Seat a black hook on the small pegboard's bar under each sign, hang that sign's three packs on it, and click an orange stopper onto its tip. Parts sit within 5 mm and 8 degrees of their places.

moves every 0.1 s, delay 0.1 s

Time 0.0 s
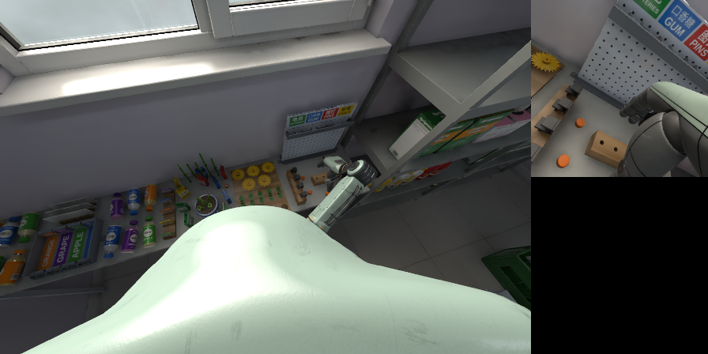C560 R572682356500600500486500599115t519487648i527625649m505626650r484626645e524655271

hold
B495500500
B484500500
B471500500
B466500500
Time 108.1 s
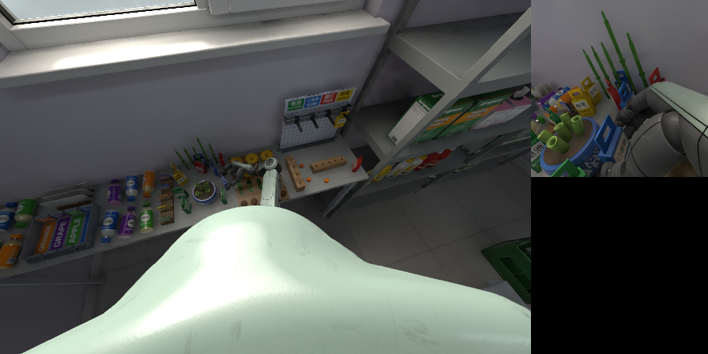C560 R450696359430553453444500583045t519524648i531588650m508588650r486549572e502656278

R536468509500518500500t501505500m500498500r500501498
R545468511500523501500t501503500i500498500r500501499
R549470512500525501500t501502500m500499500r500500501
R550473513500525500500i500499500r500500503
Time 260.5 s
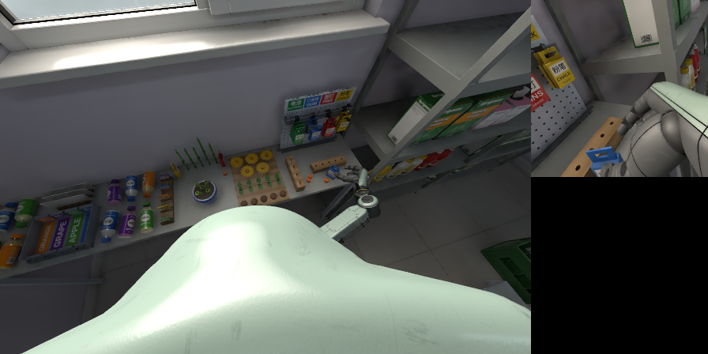C560 R597686367459559570586501550033t519521649i519592650m508552589r487548580e524657262

R491494498498520500500t500497500
R491495499498519500500
R491496499498517501500
R492497499498516501500
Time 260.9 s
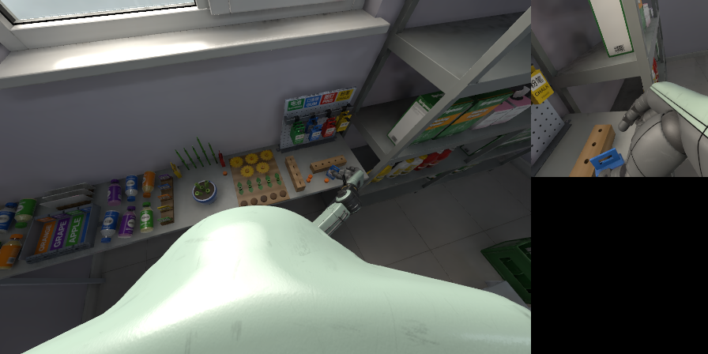C560 R594683366482561577598502521042t519514649i520598650m507552589r487548580e511660256

R491499499498517500500
R491499499498517500500
R490499499498517500500
R490500499498518500500
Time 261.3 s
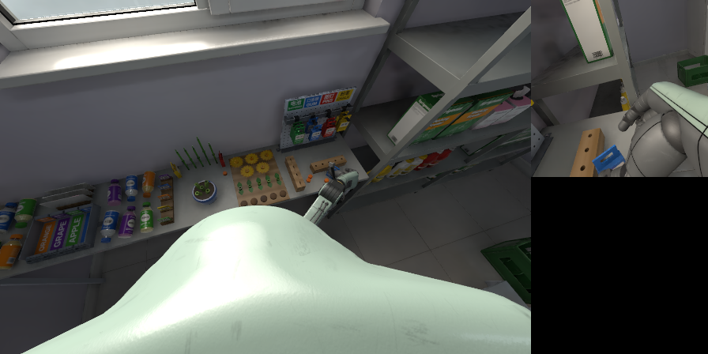C560 R591682365501564577600503496042t519514649i520598650m507552589r487548580e506661254

R489501499498519500500
R487501499497522501500
R486501500497525501500
R485502501496527500500
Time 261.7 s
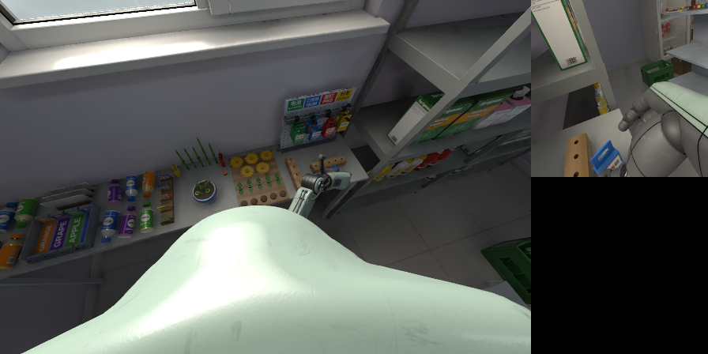C560 R587682364524566571594502467042t519514649i520598650m507552589r487548580e504661256

R485503500496526501500
R488501500497520501500
R493501500498513501500
R497501500498507501500
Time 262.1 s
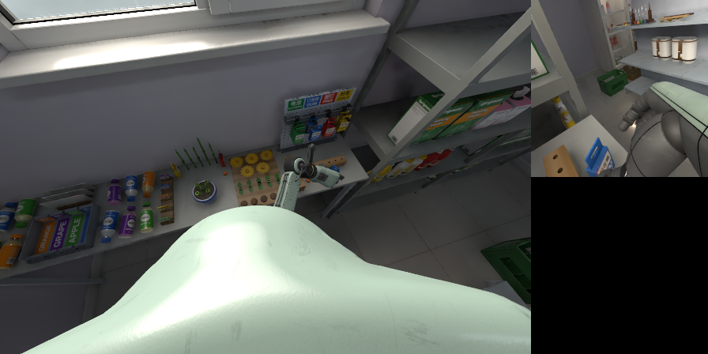C560 R582682363547568556576500435042t519514649i520598650m507552589r487548580e505659268

hold
hold
R502504502500499500500
R505507504500498500500
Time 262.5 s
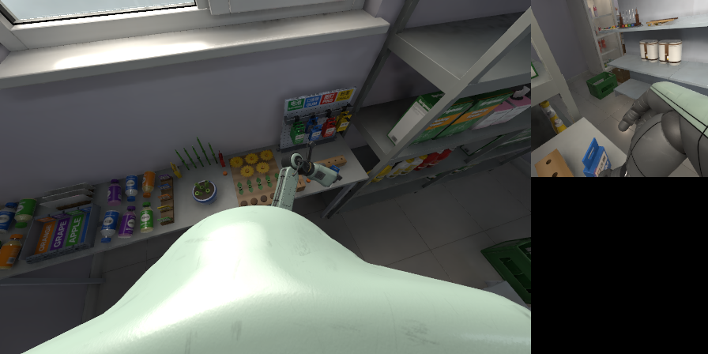C560 R581682363550569552572500431042t519514649i520598650m507552589r487548580e506658271

R508510506500498500500
R511513509500498500500
R512516511500498500500
R512517511
